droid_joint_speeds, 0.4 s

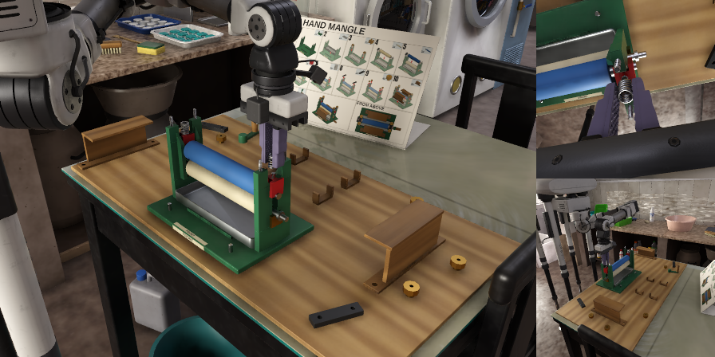R joints -42 105 85 133 75 83 -91, 550 -152 204, -1 0 -100, 1 -100 0, 16. Torso joints 661. Base. Camera 5 -724 609, 59 64 -49, 73 -68 0

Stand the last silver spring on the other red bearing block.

[0.00, 0.00, 0.01, 0.00, 0.01, -0.01, 0.00, 1.00, 0.000, 0.000, 0.000, 0.000]
